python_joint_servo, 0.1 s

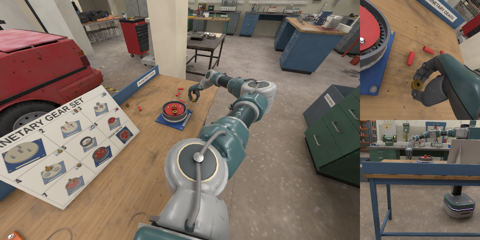R joints 92 124 -107 63 123 -46 -45, 116 -786 885, 1 0 -100, 87 -50 1, 18, tips 14 28 124, 24 61 126, 6 62 125, -10 40 59, -21 39 54. Torso joints 673. Base. Head -78 46. Camera 65 -86 1395, 14 -68 -72, -98 -21 0
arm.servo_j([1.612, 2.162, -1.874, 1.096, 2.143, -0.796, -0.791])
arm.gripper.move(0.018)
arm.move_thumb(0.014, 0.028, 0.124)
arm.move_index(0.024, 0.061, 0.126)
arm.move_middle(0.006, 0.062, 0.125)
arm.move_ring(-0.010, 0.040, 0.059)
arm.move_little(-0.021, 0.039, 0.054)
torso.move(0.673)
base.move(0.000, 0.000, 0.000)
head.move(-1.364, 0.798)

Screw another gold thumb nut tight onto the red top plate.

arm.servo_j([1.536, 2.164, -1.755, 1.150, 2.121, -0.859, -0.765])
arm.gripper.move(0.003)
arm.move_thumb(0.016, 0.046, 0.120)
arm.move_index(0.022, 0.050, 0.123)
arm.move_middle(0.006, 0.054, 0.122)
arm.move_ring(-0.010, 0.041, 0.058)
arm.move_little(-0.021, 0.040, 0.052)
head.move(-1.363, 0.798)
